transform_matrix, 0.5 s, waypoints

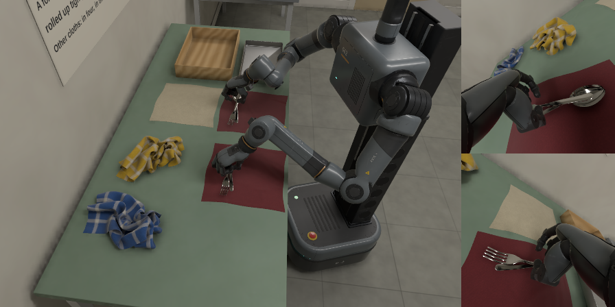R 466 -246 58, 0 0 -100, 73 -68 0, 8, tips 17 29 108, 25 63 109, 6 44 75, -13 40 66. L 569 102 34, 1 0 -100, -100 -2 -1, 8, tips 17 -29 107, 25 -63 109, 6 -44 75, -13 -40 66. Base. Camera 729 864 963, -15 -66 -73, -98 21 1
right matrix: 0.678 0.735 -0.002 0.466 0.735 -0.678 0.003 -0.246 0.001 -0.004 -1.000 0.058; gripper: 0.008; thumb: 0.017 0.029 0.108; index: 0.025 0.063 0.109; middle: 0.006 0.044 0.075; ring: -0.013 0.040 0.066
left matrix: 0.018 -1.000 0.008 0.569 -1.000 -0.018 0.003 0.102 -0.003 -0.008 -1.000 0.034; gripper: 0.008; thumb: 0.017 -0.029 0.107; index: 0.025 -0.063 0.109; middle: 0.006 -0.044 0.075; ring: -0.013 -0.040 0.066
base: 0.000 0.000 0.000

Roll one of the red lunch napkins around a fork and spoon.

right matrix: 0.678 0.735 -0.002 0.466 0.735 -0.678 0.003 -0.246 0.001 -0.004 -1.000 0.067; thumb: 0.017 0.028 0.108; index: 0.026 0.063 0.109; middle: 0.006 0.044 0.074; ring: -0.013 0.040 0.067
left matrix: -0.289 -0.957 0.008 0.629 -0.957 0.289 0.000 0.178 -0.003 -0.008 -1.000 0.092; thumb: 0.018 -0.029 0.107; index: 0.026 -0.062 0.109; ring: -0.013 -0.041 0.066
